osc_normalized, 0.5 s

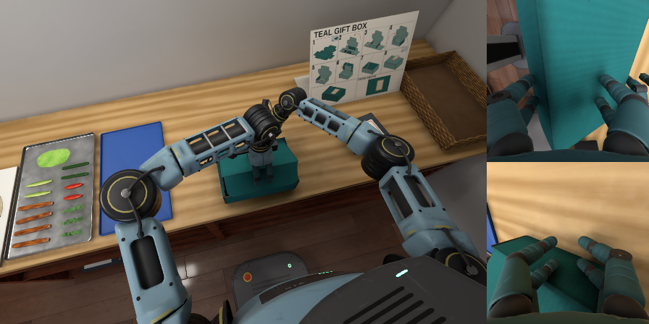R 601 -33 916, 1 50 -87, 10 -86 -49, 28, tips 19 -22 131, 19 22 131, -19 22 131, -19 -22 131. L 447 4 1013, -5 0 -100, 100 -3 -5, 87, tips 19 51 131, 19 -52 131, -19 -52 131, -19 50 131. Base. Camera 171 106 1681, 41 -8 -91, -24 -97 -2

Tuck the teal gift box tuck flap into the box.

[0.000, 0.000, 0.000, 0.000, 0.000, 0.000, 0.51, 0.000, 0.000, 0.000, 0.000, 0.000, 0.000, 0.000, 0.000, 0.000, 0.000, 0.000, 0.000, 0.032, -0.001, -0.132, -0.007, -0.183, 0.001, -0.30, 0.000, 0.000, 0.000, 0.000, 0.014, 0.005, 0.000, 0.008, 0.000, 0.000, 0.000, 0.000, 0.000, 0.000, 0.000]
